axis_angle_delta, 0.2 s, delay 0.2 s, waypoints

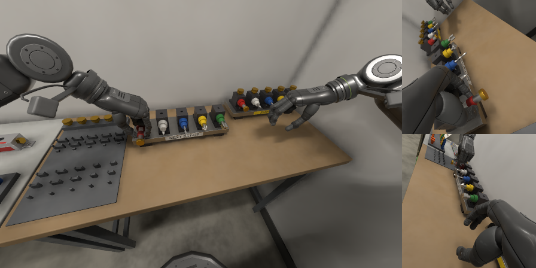R 457 -366 96, 0 27 -96, 44 86 25, 40, tips 15 19 125, 23 74 125, 6 75 125, -10 40 66, -21 39 60. L 519 62 70, 4 0 -100, -1 100 0, 4, tips 15 -33 124, 15 -61 125, 7 -45 63, -10 -42 56, -22 -41 51. Base. Head -15 31. Camera 218 -24 362, 66 -22 -72, -24 -97 7

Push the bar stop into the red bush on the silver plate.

right position: 0.0 0.0 0.0; rotation: -0.19 0.35 -0.92 0.2; gripper: 4.0; thumb: 0.0 0.0 0.0; index: 0.0 0.0 0.0; middle: 0.0 0.0 0.0; ring: 0.1 0.0 0.0; little: 0.0 0.0 0.0
left position: 2.0 -0.1 0.1; rotation: 0.13 0.82 0.55 0.6; gripper: 0.0; thumb: 0.1 -1.4 -0.4; index: 0.2 1.5 -0.5; middle: 0.0 0.1 0.0; ring: 0.0 -0.1 0.0; little: 0.1 0.0 0.1
base: 0.0 0.1 0.0
